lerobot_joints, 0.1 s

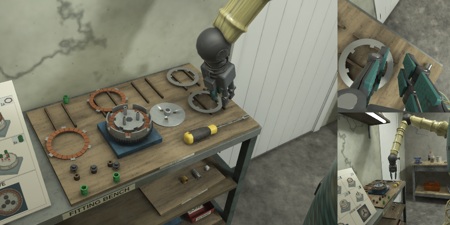R joints 122 26 21 116 84 54 -22, 653 -317 73, 7 -42 -91, -99 -17 0, 28. Torso joints 741. Base. Camera 105 406 747, 56 -52 -65, -64 -77 6
{"j1.pos": 121.5, "j2.pos": 26.3, "j3.pos": 20.7, "j4.pos": 115.7, "j5.pos": 84.5, "j6.pos": 54.1, "j7.pos": -22.0, "grip.pos": 25, "t1.pos": 740.6, "forward.pos": 0.0, "left.pos": 0.0, "turn_left.pos": 0.0}

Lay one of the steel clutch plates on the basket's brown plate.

{"j1.pos": 119.9, "j2.pos": 26.0, "j3.pos": 20.1, "j4.pos": 115.2, "j5.pos": 81.7, "j6.pos": 53.0, "j7.pos": -21.1, "grip.pos": 22, "t1.pos": 740.6, "forward.pos": -0.1, "left.pos": 0.0, "turn_left.pos": 0.0}
